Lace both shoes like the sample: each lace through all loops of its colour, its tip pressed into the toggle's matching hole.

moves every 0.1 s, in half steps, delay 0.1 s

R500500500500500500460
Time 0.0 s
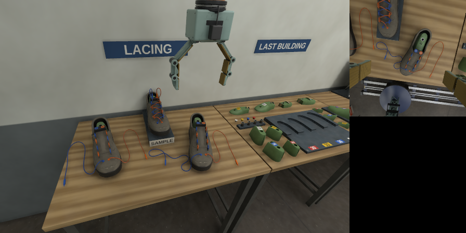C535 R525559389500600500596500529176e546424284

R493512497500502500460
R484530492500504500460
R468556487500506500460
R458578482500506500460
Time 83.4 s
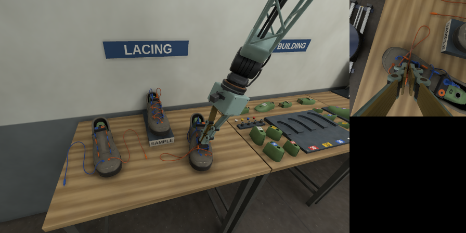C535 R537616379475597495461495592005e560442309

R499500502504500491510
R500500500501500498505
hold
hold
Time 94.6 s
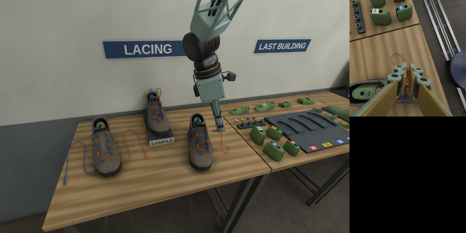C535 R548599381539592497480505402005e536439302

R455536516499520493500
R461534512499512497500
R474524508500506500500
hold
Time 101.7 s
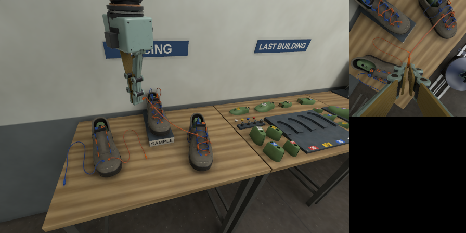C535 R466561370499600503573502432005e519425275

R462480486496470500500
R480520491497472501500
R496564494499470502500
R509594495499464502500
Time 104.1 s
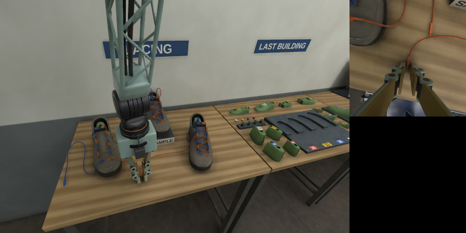C535 R471638346500600500592500538016e501450298

R487482532
R483492545
R484498543
R487498532
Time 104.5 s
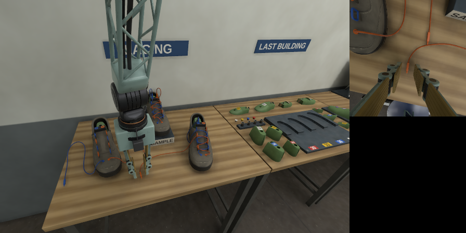C535 R469635352500600500592500538034e501450299

R492498516
R497500505
hold
hold
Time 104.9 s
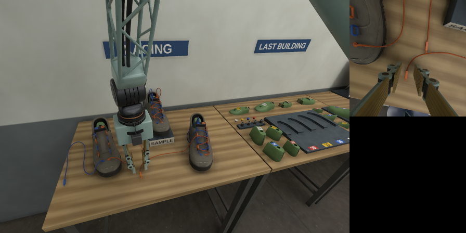C535 R467635356500600499592500538034e501452301

R497510501
R496520503
R498524504500498500500
R499516502500498500466
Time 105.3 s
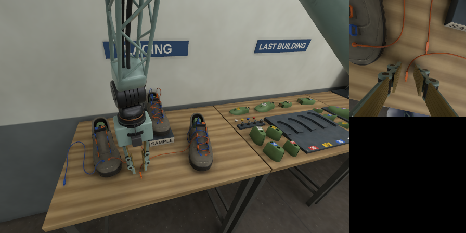C535 R467638357500600500592500538034e499454302

hold
R500506500
hold
hold
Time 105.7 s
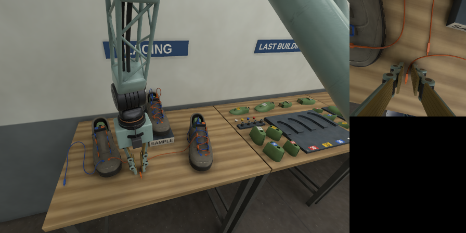C535 R466639357500600500592500539014e499455303

hold
R500498500
R502480501502498501500
R507456503504492502500
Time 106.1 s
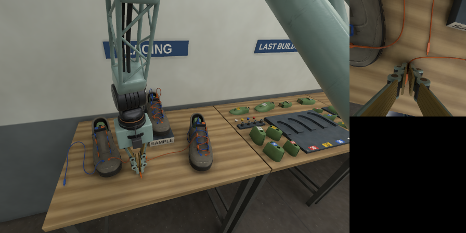C535 R467639357500600500592500539005e499455303

R523434511507474503500
R541426522510458502500
R552432525512450503500
R552440527511448505500
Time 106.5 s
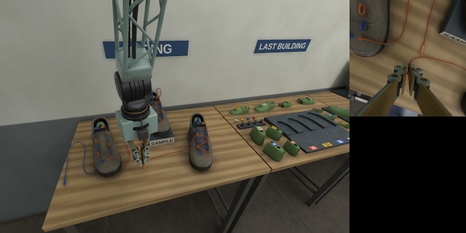C535 R471627359498600505584499555005e506445297

R548450525511452505500
R544456523510456507500
R543460522508460506500
R543462522508462506500
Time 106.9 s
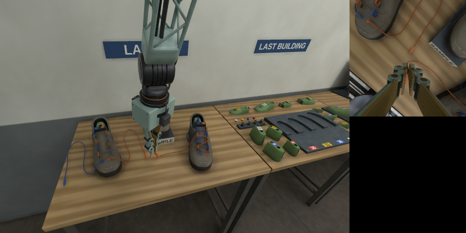C535 R483614365489599512556497583005e522435292

R543466521506464507500
R545468521506464507500
R546470524505464509500
R548468525505464509500
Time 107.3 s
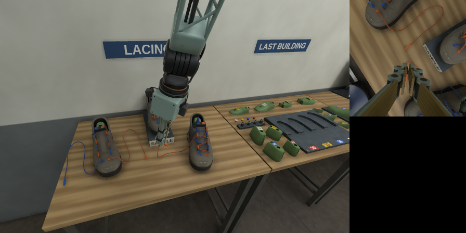C535 R491608369481597512535495593005e530432291

R555468528505462509500
R561468529504458511500
R568466534503454512500
R580460540501448516500
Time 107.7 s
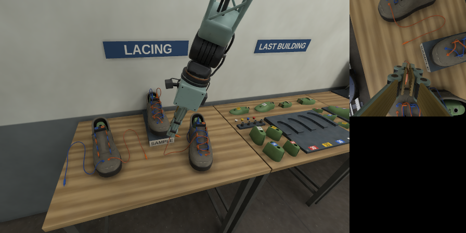C535 R502601375472596509508493599005e542430293

R582468541501448516500
R576488536500456513500
R561512531500468509500
R552530527500478504500
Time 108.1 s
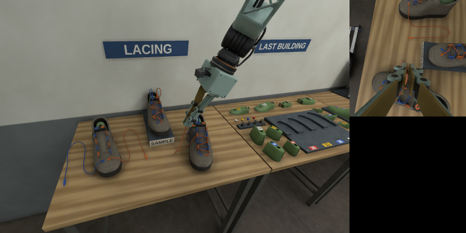C535 R519594383460592497473491596005e557435300

R543536521498484504500
R536534517499490502500
R525524512500494500500
R511512505
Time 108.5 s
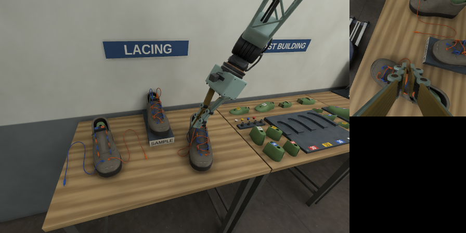C535 R528601388457590490461491591005e564444310

R504502502503498499500
hold
hold
hold
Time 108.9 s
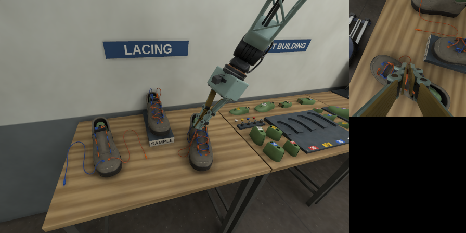C535 R530602388458590491459490591005e565445311

R507508503
R514516507
R519520511501502498500
R520516509
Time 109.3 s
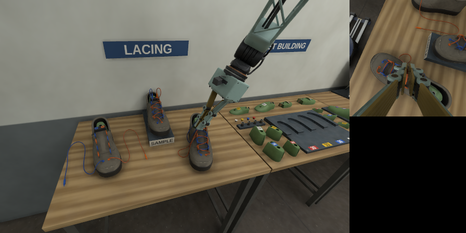C535 R532604390458590490459491591005e566446312

R520514509503500495500
R518514509503500493500
R511512505508500484500
R504508502513500473500
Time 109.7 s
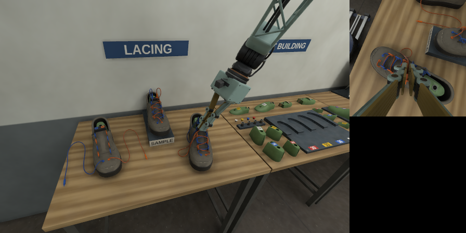C535 R536607392461592492459490591005e567448314

R496506498516500466500
R496504498515500467500
R498502499509500480500
R499500502504500491510
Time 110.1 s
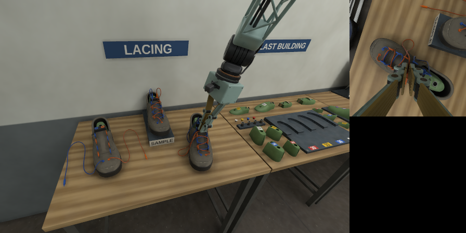C535 R536609391481598502457490590005e557441308

R499500502501500498505
hold
hold
R500496500500502500500
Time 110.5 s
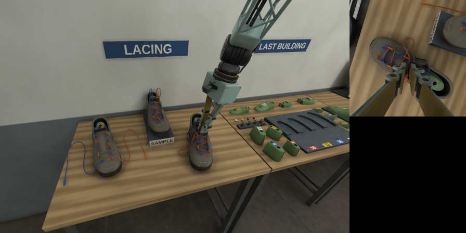C535 R536609391482598503457490590011e556441307

R500478500503514495500
R502462501505528489513
R516466503504536486500
R533484509502538486500
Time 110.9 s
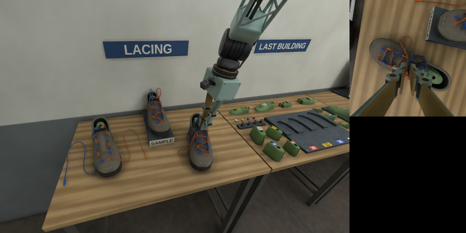C535 R537603392488599508473489596019e554436302

R547498513502536486500
R547504513502532486500
R530518507501520489500
R511534505
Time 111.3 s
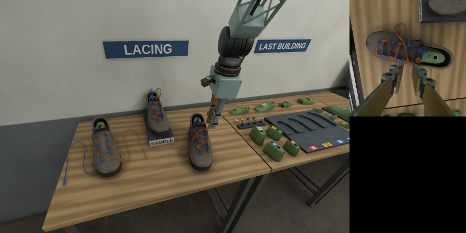C535 R545603394498599510493489599024e554436301

R500536500
R497528501501500498500
R498514499
hold
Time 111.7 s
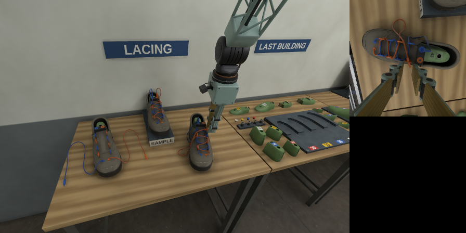C535 R545610394499599510494490599024e553440305

hold
hold
R500500500500500500476
hold
hold
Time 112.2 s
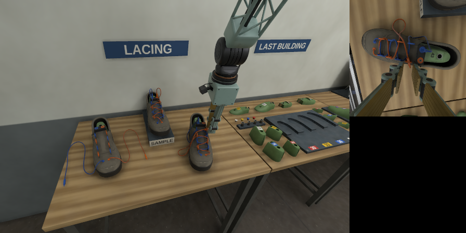C535 R545610394499599510494490599024e553440305

hold
hold
hold
R502500501
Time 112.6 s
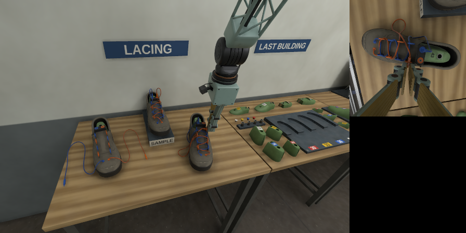C535 R545610394499599510494490599005e553440305

R520500500
R541498502
R553490505499502502500
R551478509499506502500
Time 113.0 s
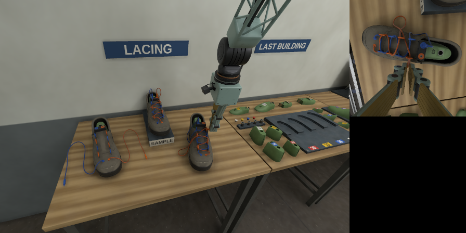C535 R549610394500599510494490599005e556439305

R544454514498514499500
R534426521496524498500
R528394529495534497500
R525374536495540497500
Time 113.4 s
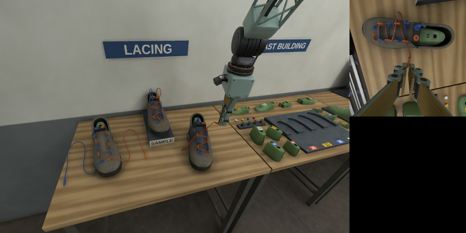C535 R560598398499600509507491599005e562435301

R523360540494544499500
R524356542493546501500
R524358542493544501500
R522364542493542501500
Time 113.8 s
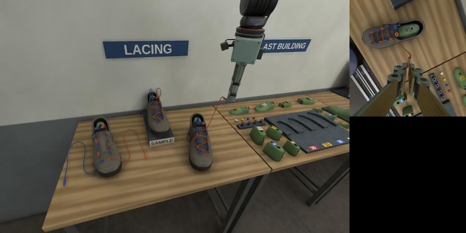C535 R564572405501600505535495594005e563432297

R520382536495538502500
R518408528496532503500
R510452516497528501500
R504492506497524501500
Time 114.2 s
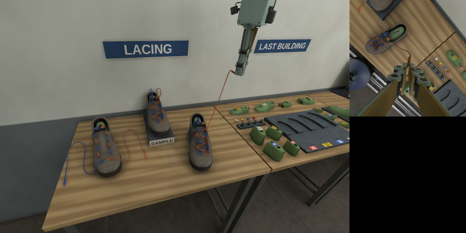C535 R569546413500600501559499581005e566433298

R500542496500524500500
R499580484500524500500
R494614475500528500500
R492634470500532500500
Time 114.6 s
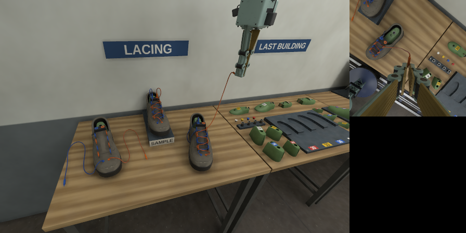C535 R569553412500600500573500569005e566434299

R493644468503534499500
R492646465503536499500
R492648465502536501500
R493650468500536500500
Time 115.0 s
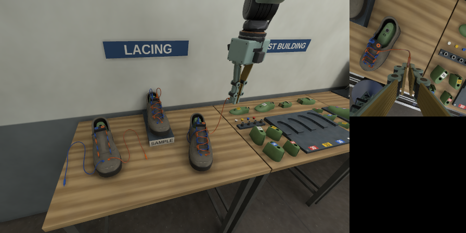C535 R568583405500600500588500548005e566438304

R494646466500536500500
R493642468502534501500
R494624462502528501500
R498600457502522501500
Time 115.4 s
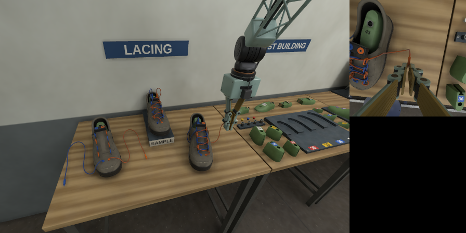C535 R566614398500600499597500523005e565448314

R501572452502516501500
R503554448500510500500
R505542443
R506534441
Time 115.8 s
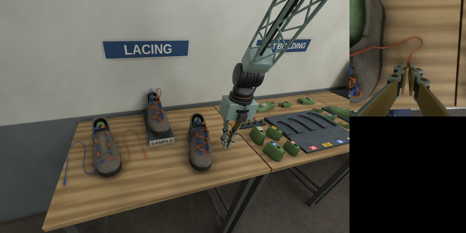C535 R566632388500600501599500511005e566452318

R506526445
R503518457498500499510
R500510476498500499508
R500504491
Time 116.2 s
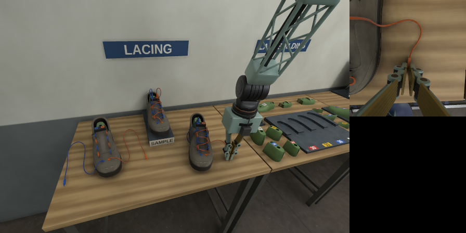C535 R568638377500600501599500510005e566451317

hold
R500498500497500501520
R499488506
R499480517
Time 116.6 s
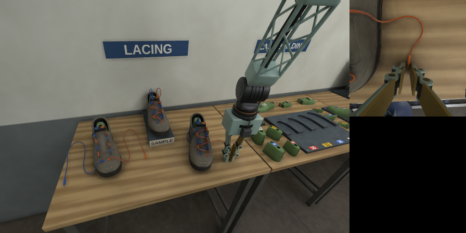C535 R568638376500600500599500511014e566451317

R496482536
R497492549
R496500547
R496498536
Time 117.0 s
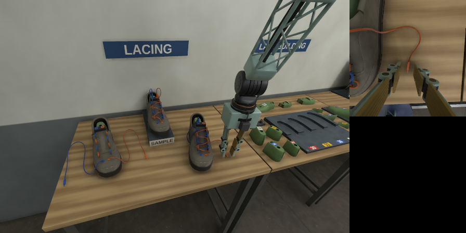C535 R567635383500600500599500510034e566452318

R498498519
hold
hold
hold
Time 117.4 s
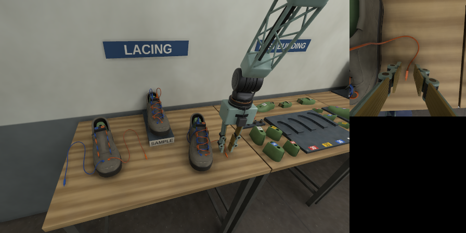C535 R567635388500600500599500510034e566454320

R502510496500502500490
R501518494
R501522494
R500516496
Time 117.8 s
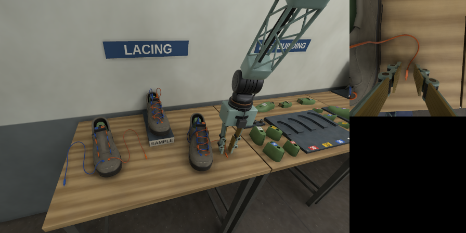C535 R567638387500600499600500510030e566456321

R500508500501500498476
hold
R500504500500500500500
R502502501
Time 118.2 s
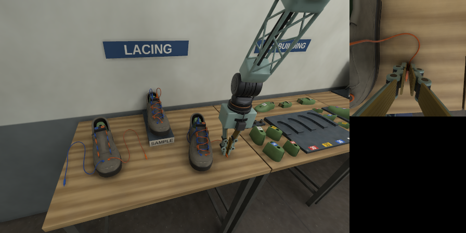C535 R566639386500600500600500510005e565456321

hold
R499500502
R499490502
R495478502504500500500
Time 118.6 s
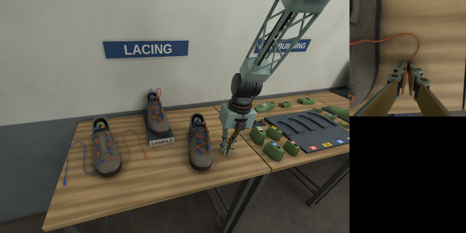C535 R567639386500600500600500510005e566456321

R492462503513500500500
R489452504524502500500
R489446504532504502500
R489444504537506502500
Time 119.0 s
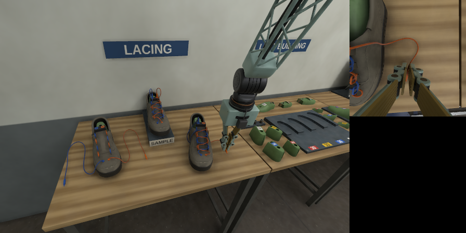C535 R565631387500599512600499509005e564449315

R488446506541506502500
R488444506546506502500
R489444504548506501500
R487446505548506501500
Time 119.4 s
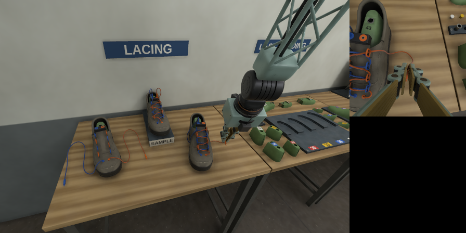C535 R562617388500589546600498503005e563435301

R487448505548506501500
R488450507548504501500
R485450508548504501500
R482454509547504500500
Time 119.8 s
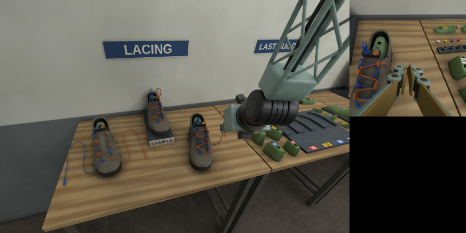C535 R560607389502571570600499499005e560433298

R475456510547502500500
R469458514549500499500
R464464516551498500500
R456472519551496500500
